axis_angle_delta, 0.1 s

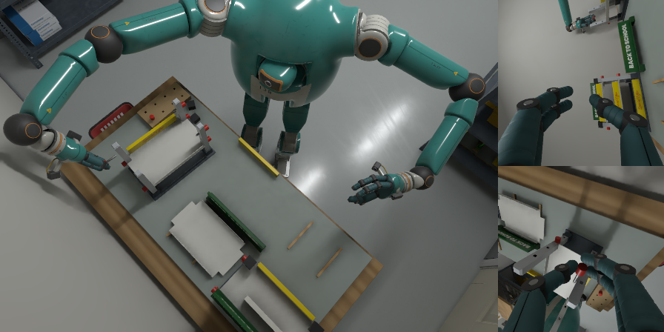R 524 -458 198, -5 37 -93, -23 -91 -35, 6, tips 0 -13 145, 12 8 145, -12 13 147. L 482 257 198, 44 -86 24, 34 -8 -94, 24, tips 0 21 146, 12 -20 147, -12 -20 147. Base. Camera 773 -6 1092, -34 -5 -94, -17 98 1

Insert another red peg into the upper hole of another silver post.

right position: -0.3 -1.1 -1.2; rotation: -0.49 0.82 0.28 0.1; gripper: 0.0; thumb: 0.0 0.1 -0.1; index: 0.0 0.1 0.0; middle: 0.0 -0.5 -0.2
left position: 0.0 0.0 0.0; thumb: 0.0 0.0 0.0; index: 0.0 0.0 0.0; middle: 0.0 0.0 0.0
